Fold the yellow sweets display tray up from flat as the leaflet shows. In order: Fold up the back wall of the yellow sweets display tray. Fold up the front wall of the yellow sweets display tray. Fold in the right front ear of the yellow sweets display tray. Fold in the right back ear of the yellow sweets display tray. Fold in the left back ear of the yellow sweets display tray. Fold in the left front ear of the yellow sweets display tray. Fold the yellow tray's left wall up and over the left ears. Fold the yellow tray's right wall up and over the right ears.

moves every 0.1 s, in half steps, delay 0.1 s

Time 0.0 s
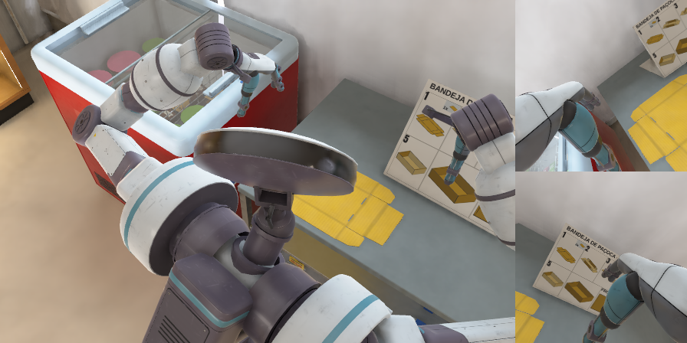C552 R612716421499600500571500570119t521487652i530630654m506630655e640729323 L493724488501600501429501429119t521514652i530370654m506370654e382737474

hold
R500496500 L500496500
R500486500e498486500 L500486500e491474496
R500472500e496474497 L500474500e483454495
R498460498e494462497 L498462498e481440493
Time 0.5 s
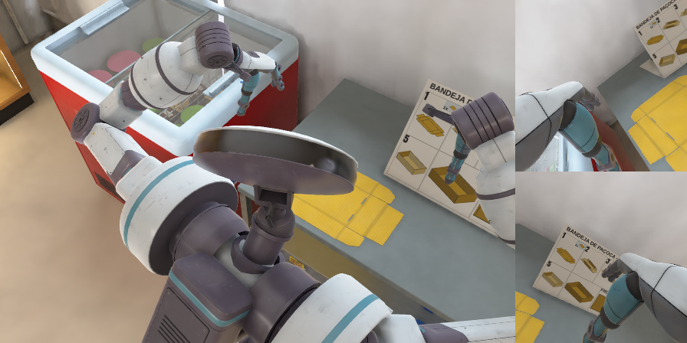C552 R612713421500600500571500570119t521487652i530630654m506630655e640726323 L494721489501600501429501429119t521514652i530370654m506370654e380732474

R498454498e494458499 L498454498e483436493
R500444500e493452503 L500442500e483424495
R500438500e495448505 L500440502500500498500e482420497
R500448500e495456503 L500448500e487434496
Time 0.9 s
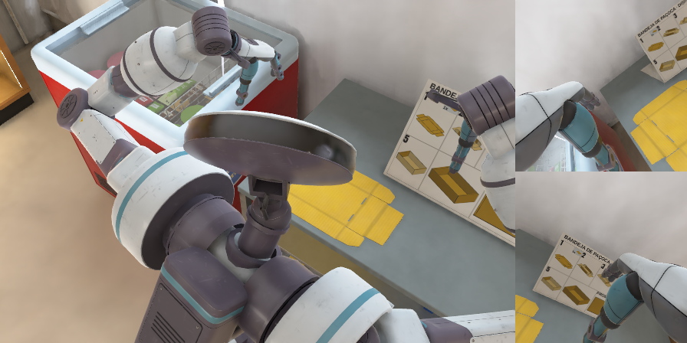C552 R612701421499600500571500570119t521487652i530630654m506630655e639717324 L493709488501600501429501429119t521514652i530370654m506370654e376717473

R500454500500500498500e496460499 L500454500e491444496
R500460500e494462497 L500458500e494450497
R500456500e494458499 L500456500e492446497
R500454500e494458499 L500456500e492446497
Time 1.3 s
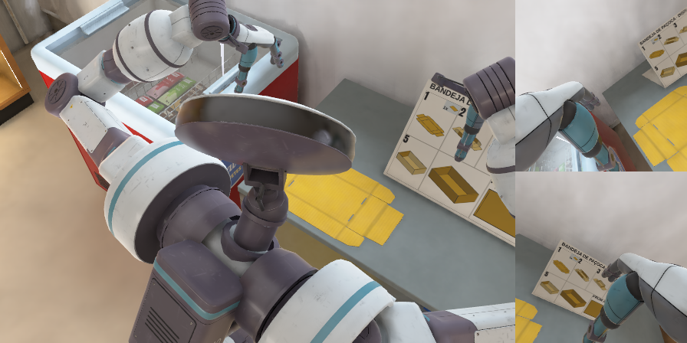C552 R612693421500600500571500570119t521487652i530630654m506630655e638708324 L493701488501600501429501429119t521514652i530370654m506370654e374705472

R500452500e494456499 L500452500e492442497
R500454500e494458499 L500454500e492442497
R500454500e494458499 L500454500e492442497
R500456500e494460499 L500456500e492444497
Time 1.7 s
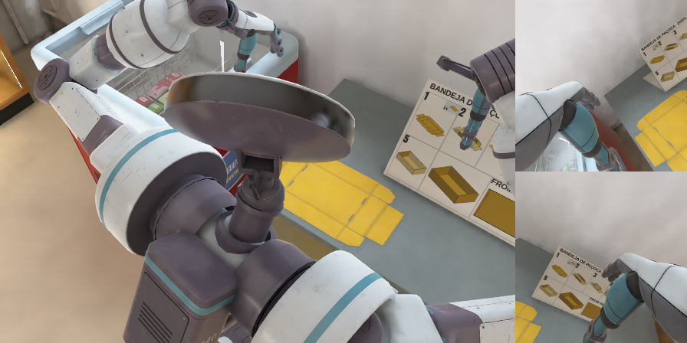C552 R612682421500600500571500570119t521487652i530630654m506630655e636700324 L493691488501600501429501430119t521514652i530370654m506370654e373693472

R500456500e492460499 L500456500e494446497
R500454500e492460499 L500454500e493442495
R500452500e490458498 L500452500e491438494
R500454500e490460498 L500454500e489434492
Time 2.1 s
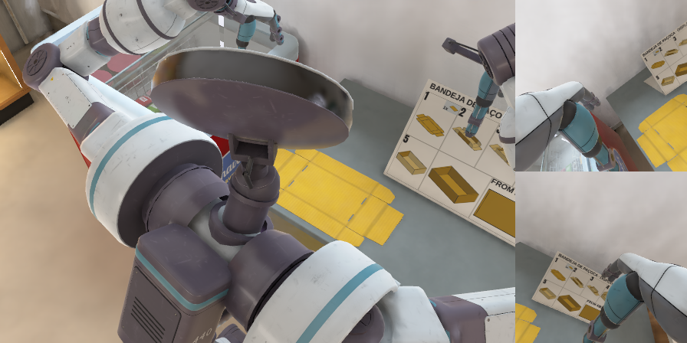C552 R612674421500600500571500570119t521487652i530630654m506630655e635691324 L493683488501600501429501430119t521514652i530370654m506370654e371681471

R500460500e489464496 L500460500e491440492
R500472502e487470492 L500470500e491450492
Re490482490 L502484502e493464493
R502500502500500502500 L502496502500500500500e497480495
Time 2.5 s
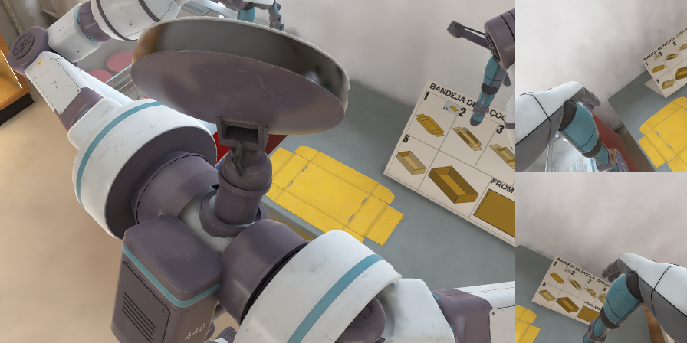C552 R612668421500600500571500570119t521487652i530630654m506630655e632685323 L493676488501600501429501429119t521514652i530370654m506370654e369670469

Le502496500
L500500500
L500498500500500500500
R498494500
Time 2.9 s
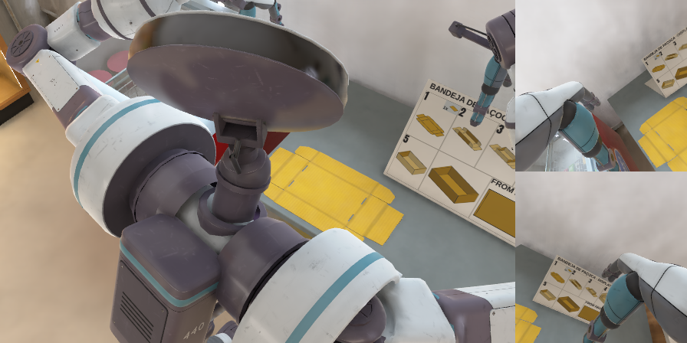C552 R612669421499600500571501570119t521487652i530630654m506630655e632686322 L494677488501600500429501430119t521514652i530370654m506370654e369670469

hold
B496501502
B487504508
B475508516
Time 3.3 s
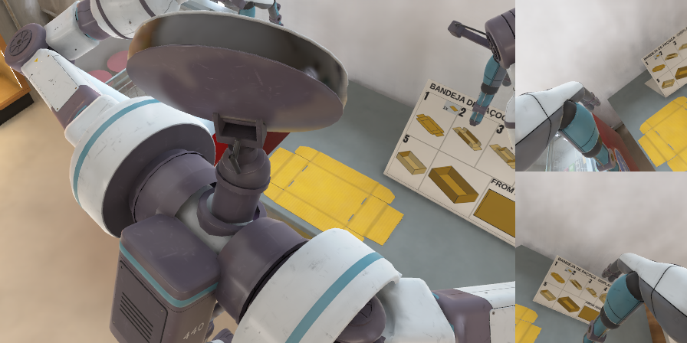C552 R611670422499600500571501571119t521487652i530630654m506630655e631686323 L492677488500600500430500429119t521514652i530370654m506370654e366669467

B462513524
B450516530
B441518535
B436519539
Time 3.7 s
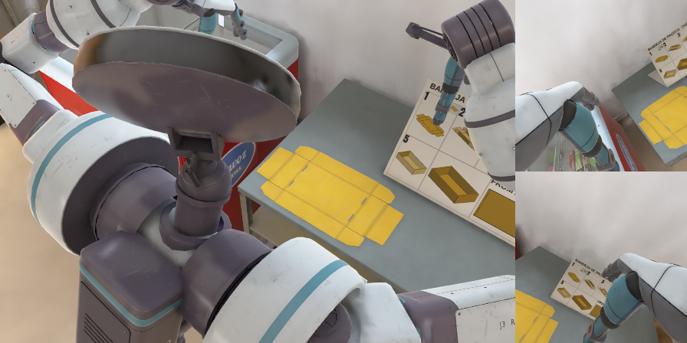C552 R585669423499600500565501576119t521487652i530630654m506630655e614685326 L461677480500600500435501424119t521514652i530370654m506370654e339669450

B435520540
B436519540
B440518537
B447516533
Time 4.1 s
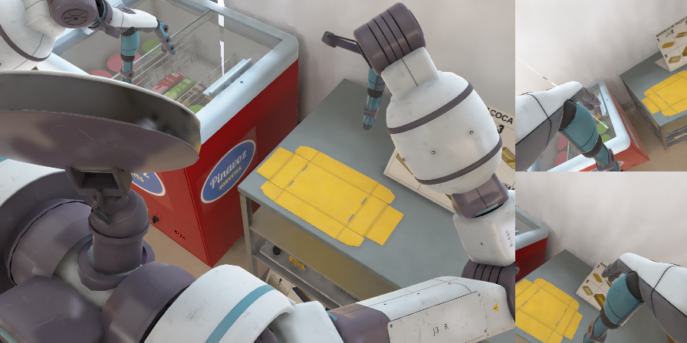C552 R550669422499600500556501583119t521487652i530630654m506630655e589685329 L420677465501600501444501417119t521514652i530370654m506370654e302670421

B456514527
B468510520
B481506512
hold
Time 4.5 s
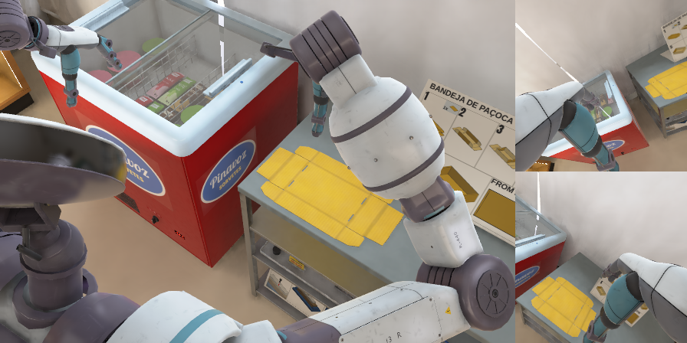C552 R530668419500600500551500586119t521487652i530630654m506630655e576685329 L398676453501600501449502414119t521514652i530370654m506370654e284670404

hold
hold
hold
hold
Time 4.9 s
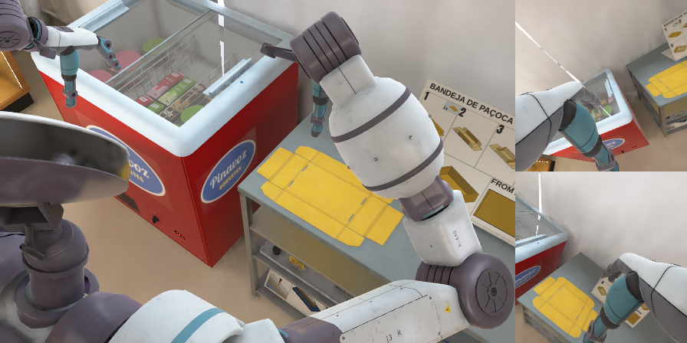C552 R532669420499600500551501586119t521487652i530630654m506630655e576685330 L400677455500600501449501414119t521514652i530370654m506370654e284670404

hold
hold
hold
hold
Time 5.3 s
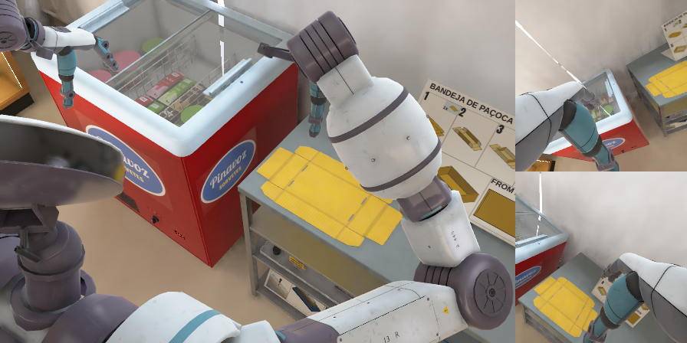C552 R531669419499600500551500586119t521487652i530630654m506630655e576685329 L399677454501600501449501414119t521514652i530370654m506370654e284670404

hold
hold
Li499500500m500504500
Li497500500m500529496
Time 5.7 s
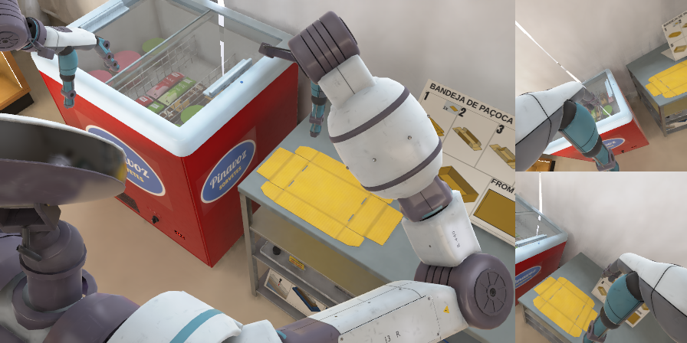C552 R531669419499600500551501586119t521487652i530630654m506630655e576685329 L399677454501600501449501414119t521514652i529370654m506372654e284669404

Li494500499m501562475
Li493500499m502565452
Lm502543448
Lm502517467
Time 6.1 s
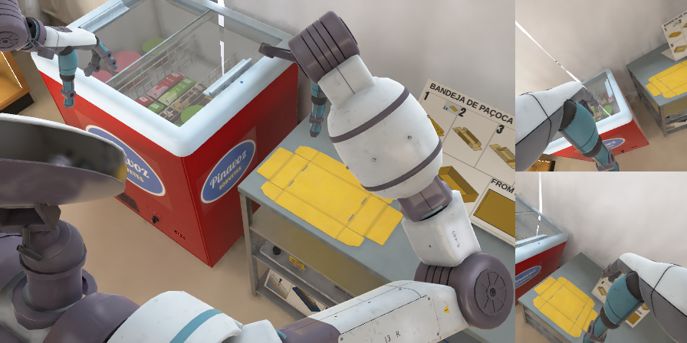C552 R531669420499600500551501586119t521487652i530630654m506630655e576685329 L399677454501600501449501414088t521514652i523371653m507441611e284670404

hold
Lm501502492
hold
hold
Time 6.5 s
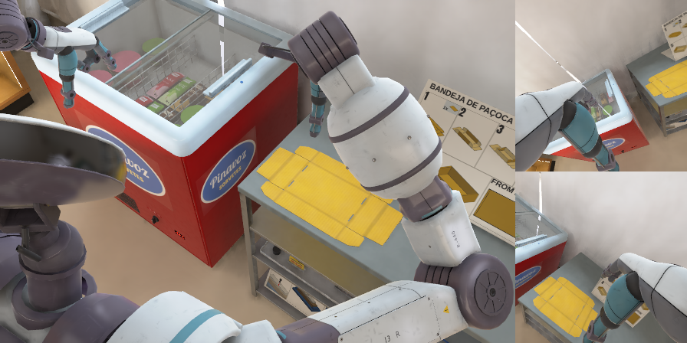C552 R531669420499600500551501586119t521487652i530630654m506630655e576685329 L399677454501600501449501414085t521514652i522371653m509445594e284670404

hold
Ri499500500m500492500
Ri496500500m500468494
Ri493500499m501438471
Ri493500499m502435445
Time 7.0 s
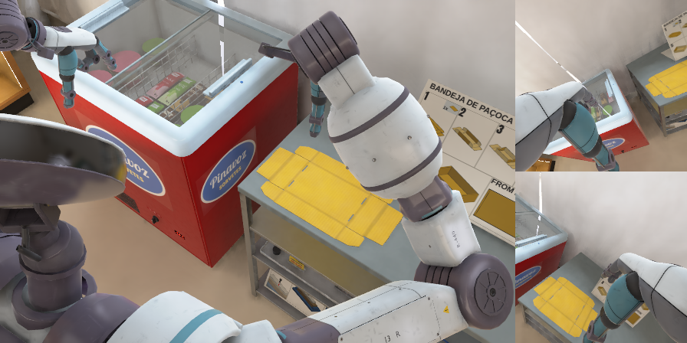C552 R531669419499600500551501586106t521486652i526629653m506596647e576685329 L399677454501600501449501414085t521514652i522371653m509446593e284670404

Rm502459451
hold
Rm501497491
Rm501499493
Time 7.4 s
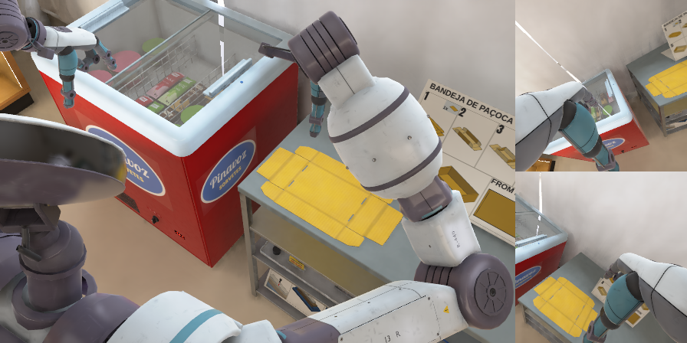C552 R531669419499600500551501586086t521486652i522629653m508555599e576685329 L399677454501600501449501414085t521514652i522371653m509446593e284670404

hold
hold
R502508502500496500500t500501500i500492502e506498489 L510506500500502500500t500499500i499508502e503496505
R504516503500492500500t500505501i500488502e512494478 L520512502500504500500t500495501i499512502e508494512
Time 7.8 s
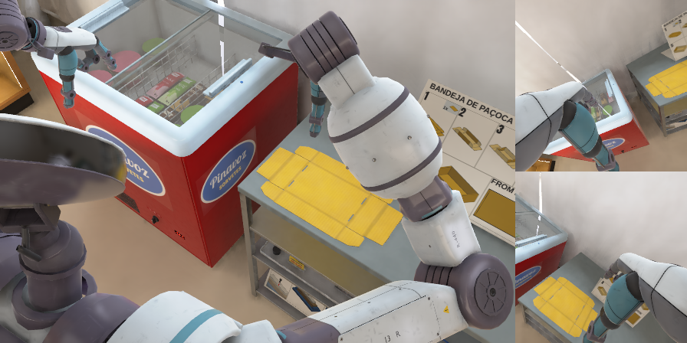C552 R531669420499600500551501586085t521486652i522629653m509554593e576685329 L399677454501600501449501414085t521514652i522371653m509446593e284669404

R506526503500488500500t500508501i500486501e516494466 L532516502500506500500t500492501i500514501e522516526
R508530503500486500500t500510501i500488500e519494463 L540518503500508500500t500490501i500512500e540550540
R507536507500484500500t500510501i500490500e520492457 L548524503500508500500t500490500i500511500e554566548
R508552510500478500500t500511500e522500445 L566536506498512502500t500489500i500510499e573576558
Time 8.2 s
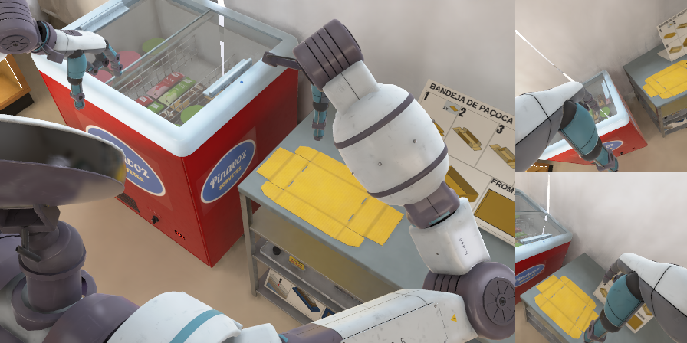C552 R532674420500600499543501590067t522496653i522612654m509554593e580684322 L406680454501600501446501416067t522504653i521388654m509446593e291677411

R510566512502470502500t500511500i500493500e517518440 L588546506498516502500t500489500i501511493
R514582513502464502500t500511500i500494499 L605556505500520502500t500489500i502511488
R518588513502460502500t500509498i500495497 L611556506500520502500t500490497i502510484
R518586513502460502500t500504500e494558456 L611554506500520500500t501490490i502509487
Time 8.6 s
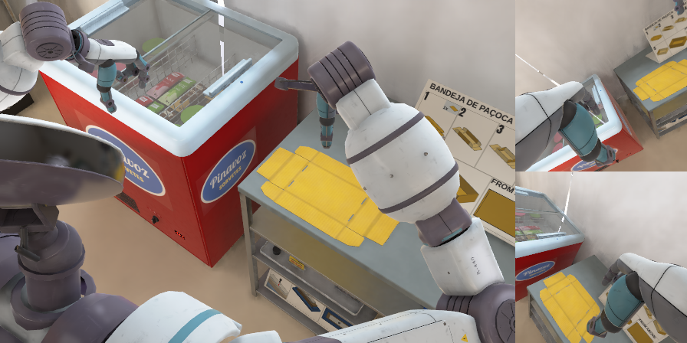C552 R534690423500600499519501598048t522510653i522603653m509554593e582689312 L426691456499600499435499424044t522489653i523405643m509446593e310693423

R514584515502460502500t500502499 L609556505500520500500t502489483i501503492
R512586514502460502500t500502499i500499500 L607558505500520500500t502490483i501502497
R514584515502462500500t500501499i499500500 L606558507500520502500t501495490
R516588513502462500500t499501498 L608558507500520500500t500496495
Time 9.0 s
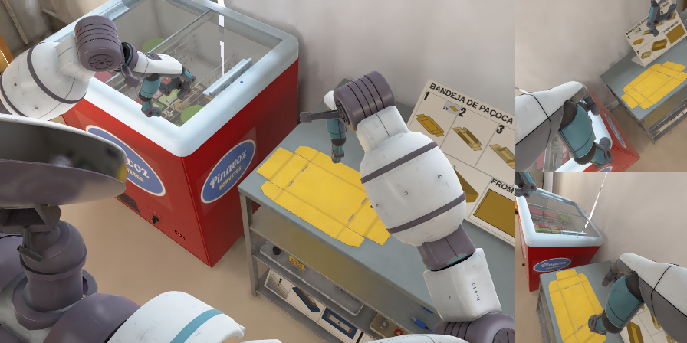C552 R537704426500600499495501600044t522513652i522602652m509554593e580698305 L445701457498600498426498432030t524477636i525409635m509446593e331704431

R514590513502462500500 L611558506500520500500t499498502i500503500m500500499
R514590513502460500500 L609558505500520500500t500501500i500501500m499500500
R514588515500460500500t497500500 L607558505500520500500t500501500
R514588515500462500500t497500500 L606558507500520500500t501496498i501503499m500500499
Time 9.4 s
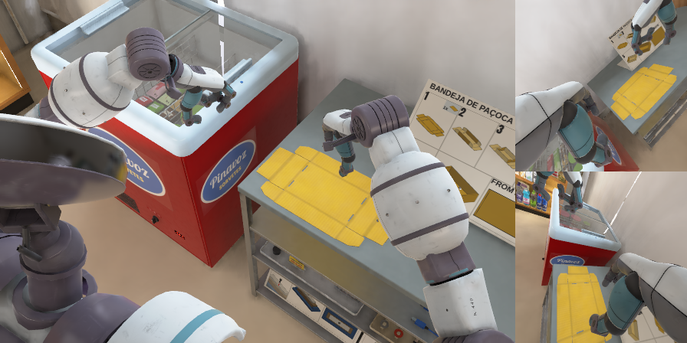C552 R540722428500600500468500595044t521514650i521602652m509554593e578705302 L467712457496600498418496444027t524476635i525411635m508446592e350712434

R514588515500462502500 L606560507500520500500t500499499i500499501m500500501
R514590515502462502500 L606560507500520500500i500500501
R513588517502462500500 L606560507500520500500t500501500i499498501m500500501
R514590515500462498500 L606560507500520498500
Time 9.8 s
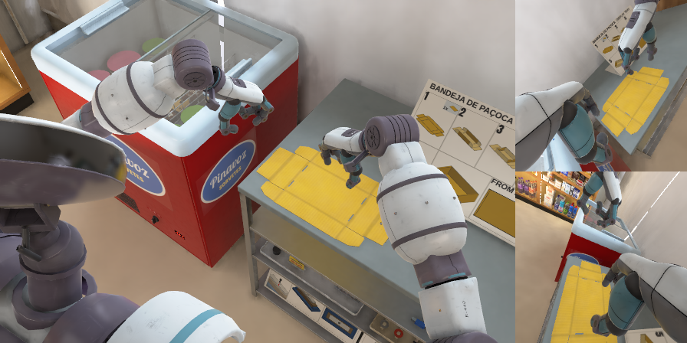C552 R542740431500600500444500583044t518514650i521602652m509554593e574711304 L489724458495600498410494456026t524474634i525411635m508446593e369717435

R512590512500464500500 L604562507500518498500
R510592510500470500500e480522521 L604562507500518498500
R508590510500476500500e480522519 L604560507500520500500
R507578505500484498500e483520513 L604560507500520500500
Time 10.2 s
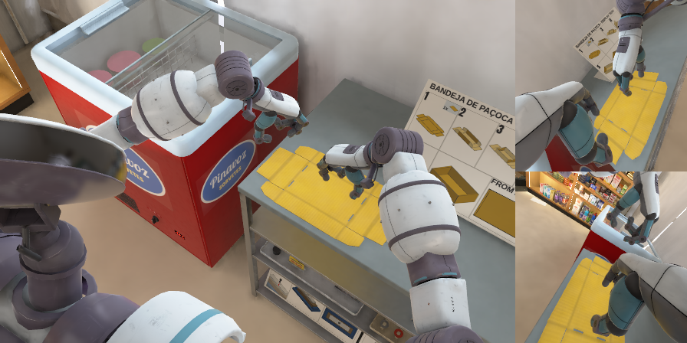C552 R545759434500600500426500567044t518514650i521602652m509554593e570715309 L511736459494600498405493469026t524474634i525410635m508446593e387719434

R502568502500490500500 L604562507500520500500
R502546502 L604560509500518498500
R502532500 L604558509500518498500
R500516500 L603564506500518498500
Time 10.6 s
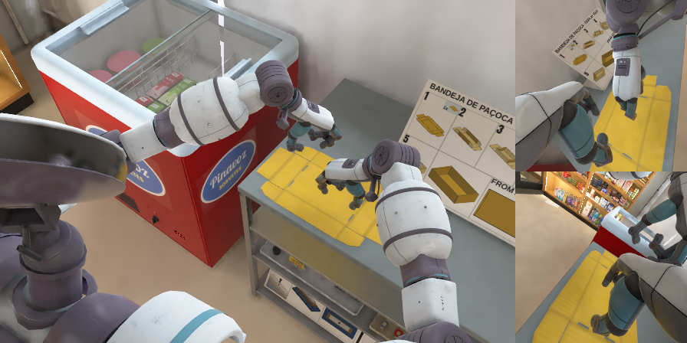C552 R545771434499600500422500563044t518514650i521602652m509554593e568719311 L532748460492600498402492482026t524474634i525410635m508446593e407718431

L599564506500518498500
L582572507500516498500
L566574506500512498500
L546572506502508498500
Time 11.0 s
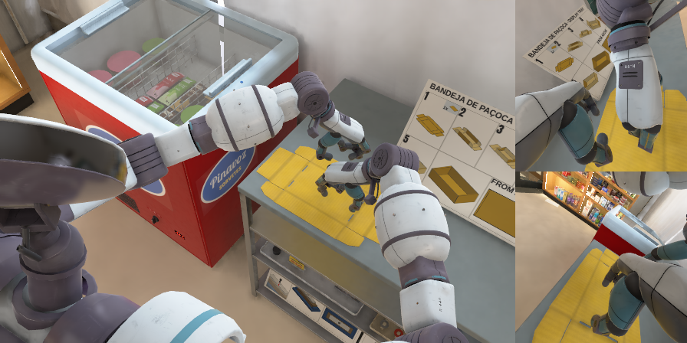C552 R545772434500600500422500563044t518514650i521602652m509554593e567719310 L551761461491600499401491495026t524474634i525410635m508446593e426716425

L528562505502504498500e534500482
L511550504e514504488
L502536502e501508492
L498522500e497512495
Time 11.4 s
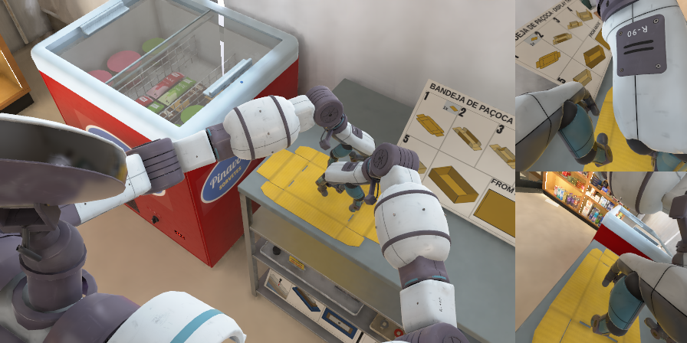C552 R545772434500600500422500563044t518514650i521602652m509554593e567719310 L557772461491600500400491498026t524474634i525410635m508446593e432716422

hold
hold
hold
R500522498
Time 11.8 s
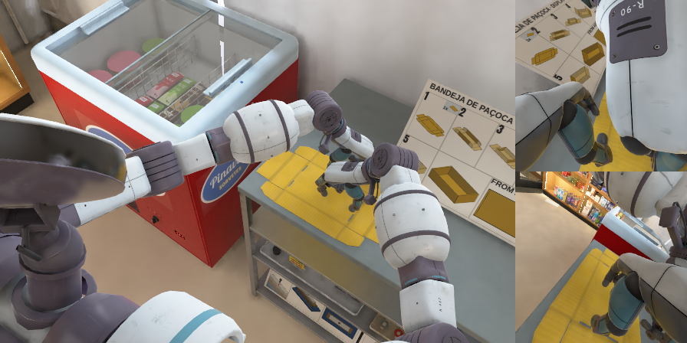C552 R545772434500600500422500563044t518514650i521602652m509554593e567719310 L557774462491600500400491498026t524474634i525410635m508446593e431717422

R499544494
R497550493
R498534498
R501518492 L500500500
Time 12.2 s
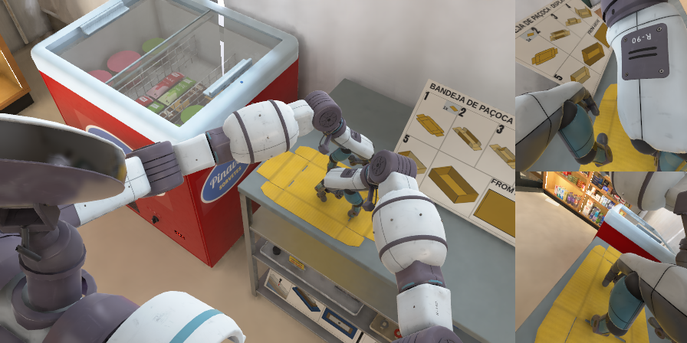C552 R545779434499600500422499563043t518514650i521601651m509554593e566722310 L556774462491600500400491498026t524474634i525410635m508446593e431717422

R505518483 L500506500
R508518465t501499500i500501500 L502510498
R511518451i501500500 L505508497
R514518444 L505508495
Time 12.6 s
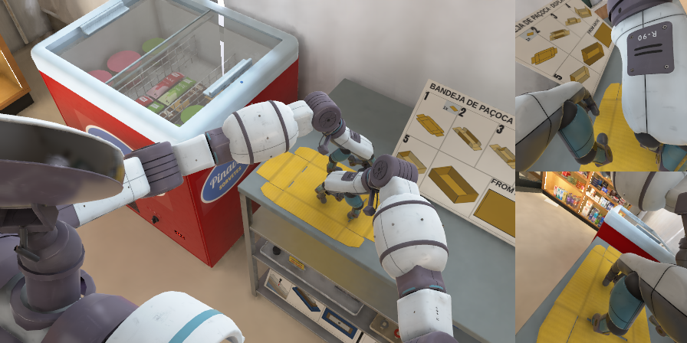C552 R545779430499600501422498563042t518517650i521604651m509554593e567722304 L556775461491600500400491497026t524474634i525410635m508446593e431717421

R514516444t501496500i501499501 L505508497
R512516455i501498501 L502508498
R508518469t500495499 L502506500
R505522483t500496499 L502510500
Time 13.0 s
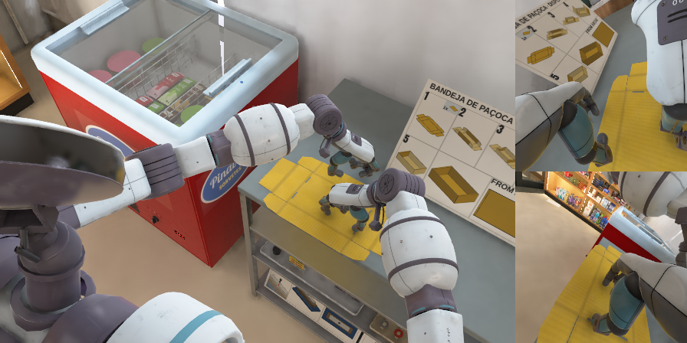C552 R547779421499600502422498563042t518517650i521604651m509554593e569722296 L557776460491600500400491498026t524474634i525410635m508446593e431718421

R504524491i501497501 L500516502
Rt501497500i502497501 L500514500
Rt503498499i502496501
R501524494t500500499
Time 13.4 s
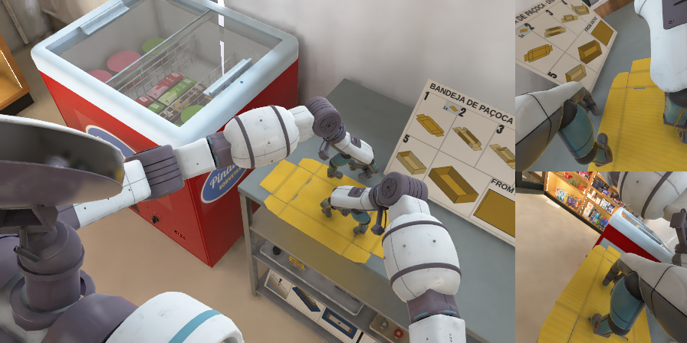C552 R548779420498600502422497563043t518516648i521605651m509554593e569722295 L557778460492600500400492498026t524474634i525410635m508446593e431719420

Rt501501499i502495501
Rt498503499i502494501
Rt502500501
Rt501499502
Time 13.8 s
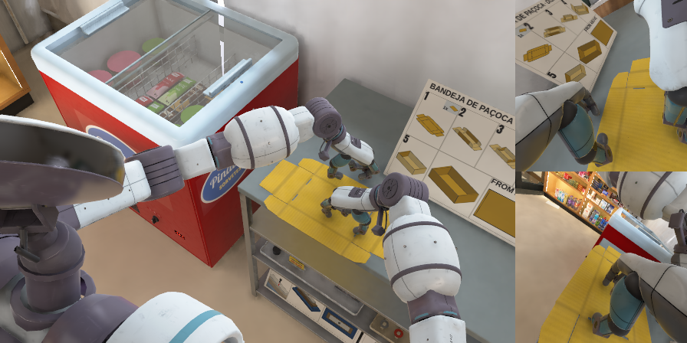C552 R548779420497600503423496563042t519517648i521605651m509554593e569722295 L557778460492600500400492498026t524474634i525410635m508446593e431719420

Rt500499502i502493501 L503502505
Ri503492501
Rt499497501
R503524494495498495500t499496501
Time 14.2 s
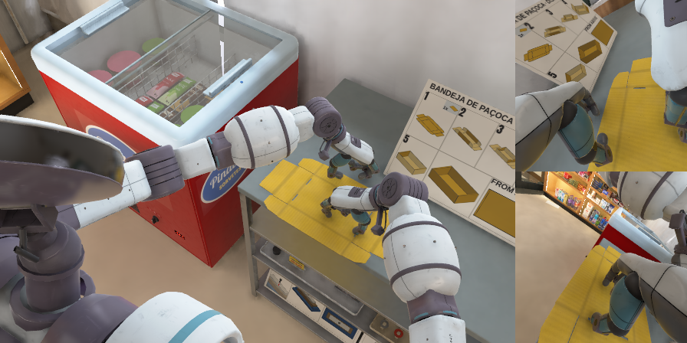C552 R548779420498600502423497563042t520517649i521604652m509554593e569722295 L557778460492600500400492497026t524474634i525410635m508446593e432718420

Ri503492500
Rt499497500
Ri503492500 L501506508
Rt498498499i503492500 L497514516
Rt498499499 L495520517500498500500
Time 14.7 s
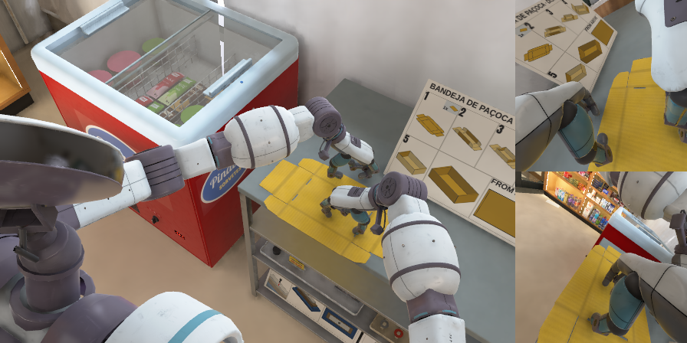C552 R548779420498600502423497563042t520516649i521604651m509554593e569722295 L556779462491600500400491497026t524474634i525410635m508446593e432718420

Rt498500499i503491500 L498520510
Rt499502499 L496516499
R501524492t498503499 L490510486
Rt500500501i502490501 L485506481
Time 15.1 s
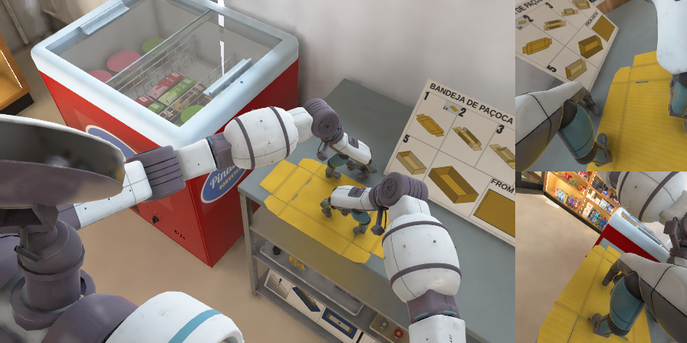C552 R548779420498600503423496563042t518517648i522604651m509554593e569722295 L556782462492600500400492497026t524474634i525410635m508446593e431720420

Rt501500501 L487506483i500499500
L492500486
Rt501499500i502490500 L496490489
Rt500500499i501491500 L498480489i501505499
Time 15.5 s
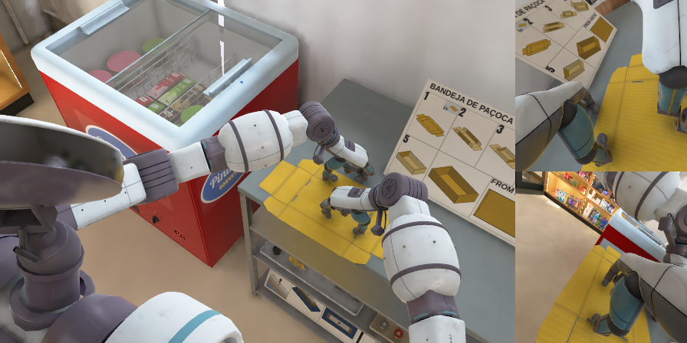C552 R547779420498600502422497563042t520515649i523602652m509554593e569722295 L553781460492600500400492496029t524474634i524404636m508446593e427722420

Rt500501500 L496472489i501507498
Rt499503499 L493470484499502504500i501508498
Rt500505499i500492500 L491472482499502508500i502509498
L490476478498502510500t500499500i502510497
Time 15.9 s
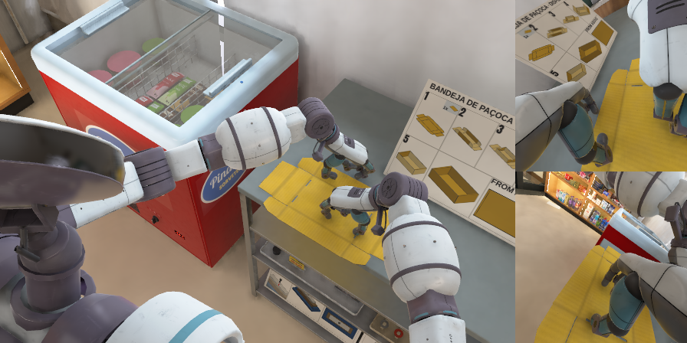C552 R547779420498600502422497562043t520515649i523602652m509554593e569722295 L552775458491600500401491495029t524475634i524404636m508446593e425721422

Rt498506498 L486482475498502512500i502511497
Rt497507498i499491500 L493490493498504514500i502511498
Rt497507498i499491500 L511496526497504516500i501509499
Rt498508498 L523506551497502518500i500503500
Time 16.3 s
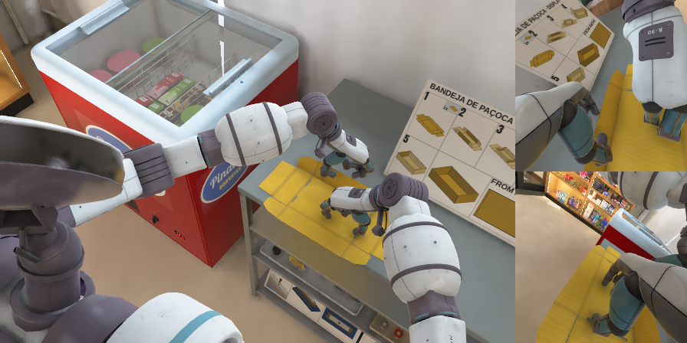C552 R547779419497600502422496562042t518517649i522603652m509554593e569722295 L550771456484599500401484496023t524474634i526414634m508446593e429717423

L525512553499500518500i499496501
Rt498509497 L509532542500500520500i499494502
Rt498507497 L495542530500502520500e559456488
Rt498507497i500489499 L491538519501500516500e540466493
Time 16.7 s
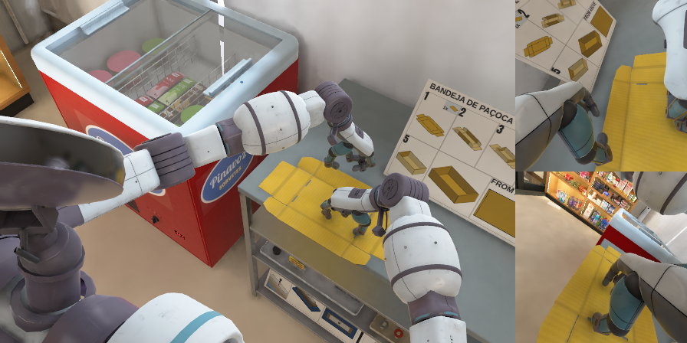C552 R548779419497600502422496562041t518518649i521604652m509554593e569722295 L552775465469595498405469497025t524474634i525411635m508446593e443706420

Ri500488499 L496522511i500499500e519482497
L501510506502500502500e504496499
Rt498508498i501488500 L502504502
hold
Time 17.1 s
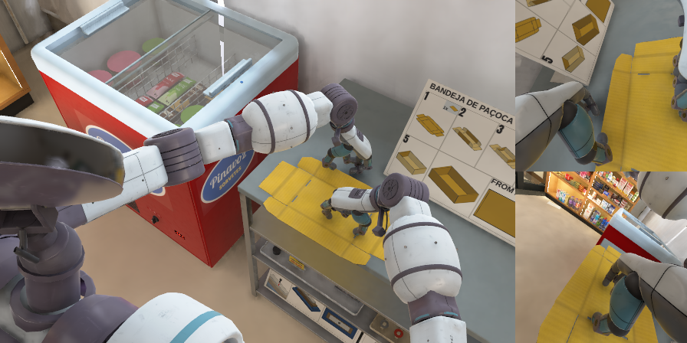C552 R548779419498600502422497563040t519518648i521603651m509554593e569722295 L551777467466594499406466497025t524474634i525410635m508446593e446704420

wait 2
R502524500
hold
Ri501489501 L501506504
hold
